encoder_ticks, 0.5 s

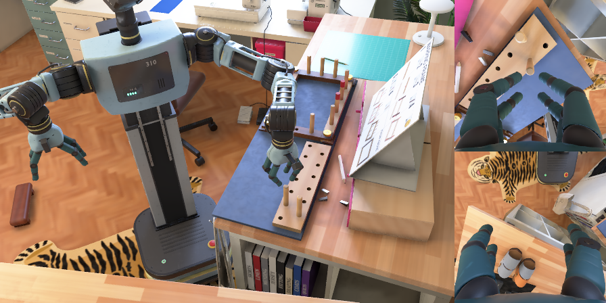R joints 115 69 -87 111 109 -111 -44, 401 -301 1218, 0 0 -100, 0 100 0, 112, tips 19 -66 131, 19 66 131, -19 66 131, -19 -66 131. L joints 72 43 -59 76 -107 105 -60, 559 293 1061, 0 0 -100, 4 -100 0, 25, tips 19 21 131, 19 -20 131, -19 -20 131, -19 20 131. Torso joints 768. Base. Camera 1402 -99 2049, -70 19 -69, 34 94 -9
3357,2832,1062,3307,3286,780,1543,112,19,-66,131,19,66,131,-19,66,131,-19,-66,131,2872,2539,1376,2916,826,3238,1360,25,19,21,131,19,-20,131,-19,-20,131,-19,20,131,768,0,0,2048

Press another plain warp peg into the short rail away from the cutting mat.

3357,2832,1062,3308,3286,780,1543,112,19,-66,131,19,66,131,-19,66,131,-19,-66,131,2836,2548,1367,2925,815,3193,1360,23,19,18,131,19,-18,131,-19,-18,131,-19,18,131,768,0,0,2048
